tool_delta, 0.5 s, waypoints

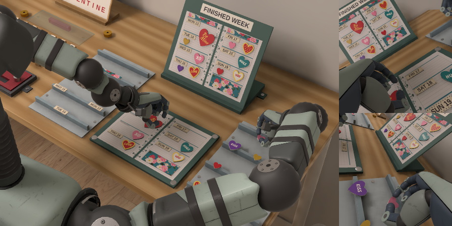R 224 979 905, -37 93 -3, -8 0 100, 7, tips 14 24 90, 15 51 92, 5 37 57, -8 35 51. L -23 981 966, 36 92 -14, -55 9 -83, 9, tips 14 -24 90, 15 -55 92, 6 -36 62, -8 -34 55. Base. Camera 1011, 0 70 71, 100 0 0

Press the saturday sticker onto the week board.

R634547556500500501497t500501499i500498499m500500500r500500500 L374527446492500499500t500500500i499500499m500500499r500500499 B500500500
